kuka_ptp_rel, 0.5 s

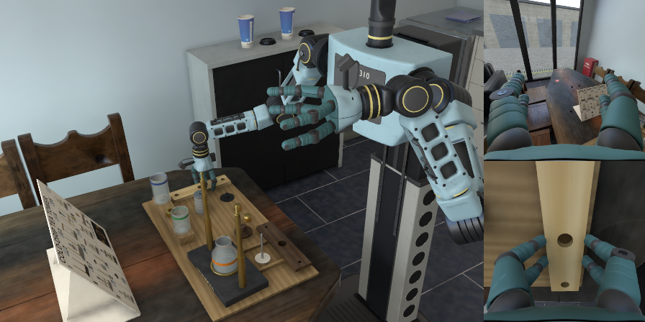R joints 4 30 12 71 28 -82 70, 390 -491 25, 0 0 -100, 1 -100 0, 49, tips 19 -31 130, 19 34 131, -19 34 131, -19 -32 131. L joints 29 47 14 131 -120 67 -76, 518 270 645, 93 -37 -7, -37 -93 2, 112, tips 19 66 131, 19 -66 131, -19 -66 131, -19 66 131. Torso joints 758. Base. Camera 900 886 992, -38 -77 -51, -88 47 -6

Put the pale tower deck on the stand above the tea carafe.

R: PTP_REL {A1 -6.80, A2 3.89, A3 0.39, A4 18.33, A5 5.14, A6 -10.25, A7 -4.30}
R: GRIP(34.2)
R: SET_thumb({thumb_x 0.0, thumb_y -0.9, thumb_z 1.0})
R: SET_middle({middle_x 0.0, middle_y 1.0, middle_z 0.0})
R: SET_ring({ring_x 0.0, ring_y -1.0, ring_z 1.0})
L: PTP_REL {A1 -0.15, A2 -0.05, A3 0.07, A4 0.04, A5 -0.02, A6 -0.05, A7 -0.06}
